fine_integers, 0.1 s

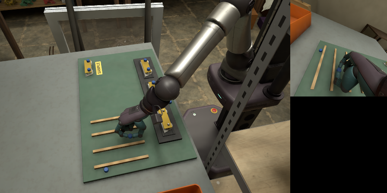R 611 262 59, 7 21 -98, 96 -28 1, 4, tips 18 33 106, 18 60 107, 7 44 65, -10 41 59, -21 41 53. Base. Camera 655 669 737, -15 -65 -75, -97 23 1
61103,26248,5934,-23997,-18048,-2779,381,1760,3310,10595,1811,6013,10747,653,4371,6515,-965,4102,5872,-2132,4106,5324,0,0,0

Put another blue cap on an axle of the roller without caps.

54645,21813,5801,-22833,-19371,-2449,29,1810,3559,10494,1890,5784,10629,650,4372,6591,-974,4113,5836,-2070,4024,5398,-1,0,0
